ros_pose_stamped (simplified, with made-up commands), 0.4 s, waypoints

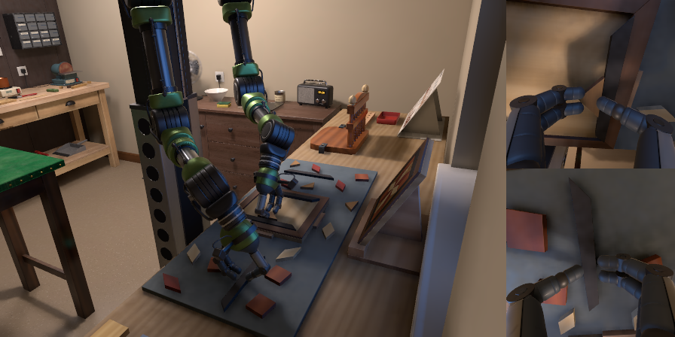R 476 -466 22, 0 0 -100, -100 -2 0, 18, tips 0 -18 130, 12 17 130, -12 17 131. L 420 -214 39, 0 0 -100, 2 -100 0, 15, tips 0 16 129, 12 -16 131, -12 -16 130. Base. Camera 841 -1023 581, -46 80 -39, 87 48 -5
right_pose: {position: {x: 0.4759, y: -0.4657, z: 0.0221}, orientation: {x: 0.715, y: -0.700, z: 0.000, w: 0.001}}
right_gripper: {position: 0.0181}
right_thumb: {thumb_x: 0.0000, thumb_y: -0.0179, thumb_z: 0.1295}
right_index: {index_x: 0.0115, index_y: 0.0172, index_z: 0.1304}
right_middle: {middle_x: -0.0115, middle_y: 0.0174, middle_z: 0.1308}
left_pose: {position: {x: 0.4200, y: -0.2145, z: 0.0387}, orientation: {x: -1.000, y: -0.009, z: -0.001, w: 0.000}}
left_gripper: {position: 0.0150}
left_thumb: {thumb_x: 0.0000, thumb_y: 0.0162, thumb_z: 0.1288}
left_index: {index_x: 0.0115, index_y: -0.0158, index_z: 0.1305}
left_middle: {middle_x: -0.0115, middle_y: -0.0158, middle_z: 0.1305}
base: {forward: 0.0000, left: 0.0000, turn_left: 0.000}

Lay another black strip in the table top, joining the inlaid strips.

right_pose: {position: {x: 0.4763, y: -0.4659, z: 0.0175}, orientation: {x: 0.714, y: -0.700, z: 0.000, w: 0.001}}
right_gripper: {position: 0.0086}
right_thumb: {thumb_x: 0.0000, thumb_y: -0.0134, thumb_z: 0.1295}
right_index: {index_x: 0.0115, index_y: 0.0127, index_z: 0.1304}
right_middle: {middle_x: -0.0115, middle_y: 0.0129, middle_z: 0.1308}
left_pose: {position: {x: 0.4197, y: -0.2164, z: 0.0357}, orientation: {x: -1.000, y: -0.009, z: -0.001, w: 0.000}}
left_gripper: {position: 0.0134}
left_thumb: {thumb_x: 0.0000, thumb_y: 0.0162, thumb_z: 0.1282}
left_index: {index_x: 0.0115, index_y: -0.0159, index_z: 0.1306}
base: {forward: -0.0001, left: 0.0000, turn_left: 0.000}
